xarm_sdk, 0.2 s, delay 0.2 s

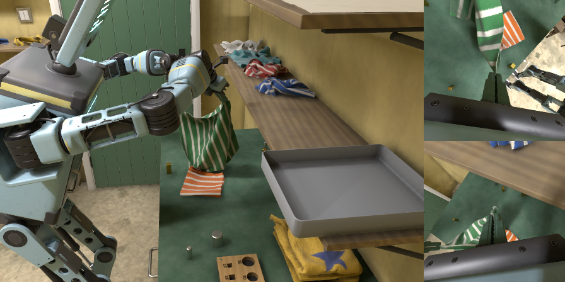R 597 145 1138, 48 40 -78, 64 -77 0, 2. L 437 293 1035, 16 -44 -88, -83 -54 12, 2. Base. Camera 424 -1057 1600, 9 88 -47, 99 -11 0
right.set_servo_cartesian([596.5, 145.5, 1138.0, 179.9, -38.3, 39.9])
right.set_gripper_position(15)
left.set_servo_cartesian([436.9, 293.1, 1035.2, 172.2, -26.7, -53.5])
left.set_gripper_position(14)
base.move(0.0, 0.0, 0.0)

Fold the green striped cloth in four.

right.set_servo_cartesian([597.6, 145.6, 1136.2, 179.9, -38.3, 39.9])
right.set_gripper_position(2)
left.set_servo_cartesian([437.3, 293.5, 1034.1, 172.1, -26.7, -53.2])
left.set_gripper_position(4)
base.move(0.0, 0.1, 0.0)
